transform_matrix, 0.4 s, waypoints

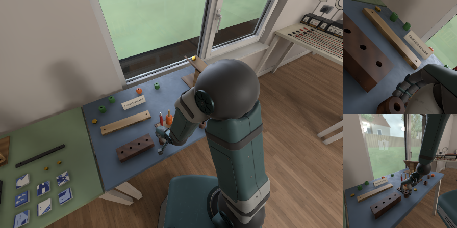R 345 277 816, 0 0 -100, 75 67 0, 37, tips 16 20 125, 24 71 126, 6 72 125. Base. Camera 12 183 1530, 58 8 -81, 13 -99 0
matrix: -0.666 0.746 -0.002 0.345 0.746 0.666 0.003 0.277 0.003 0.001 -1.000 0.816; gripper: 0.037; thumb: 0.016 0.020 0.125; index: 0.024 0.071 0.126; middle: 0.006 0.072 0.125
base: 0.000 0.000 0.000

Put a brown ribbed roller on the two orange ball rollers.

matrix: -0.666 0.746 -0.001 0.345 0.746 0.666 0.002 0.277 0.002 0.001 -1.000 0.816; gripper: 0.032; thumb: 0.015 0.021 0.124; index: 0.024 0.068 0.125; middle: 0.006 0.067 0.125
